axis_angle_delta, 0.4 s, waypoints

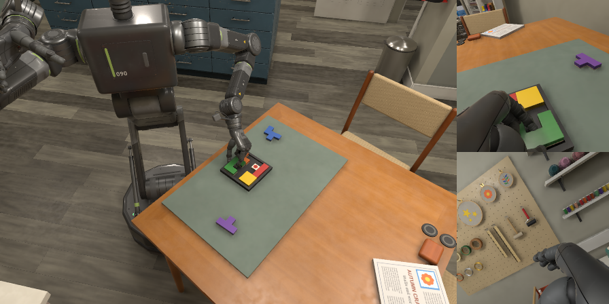R 441 -134 1396, 72 64 -28, 70 -69 18, 96, tips 15 -12 123, 21 106 124, 4 106 125, -13 107 122, -28 104 102. L 246 319 782, 28 -36 -89, -79 -61 0, 10, tips 15 -29 124, 15 -64 125, 7 -45 62, -10 -43 56, -22 -42 51. Base. Camera 1045 156 1751, -66 12 -74, 18 98 0

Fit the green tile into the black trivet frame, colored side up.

right position: 0.0 0.0 0.0
left position: 0.0 -0.1 -0.2; rotation: 0.63 0.70 -0.33 1.4; gripper: 1.1; thumb: 0.0 0.2 0.0; index: 0.0 -0.1 0.0; middle: 0.0 0.0 0.1; ring: -0.1 0.0 0.0; little: 0.0 0.0 0.0
base: 0.0 0.0 0.0
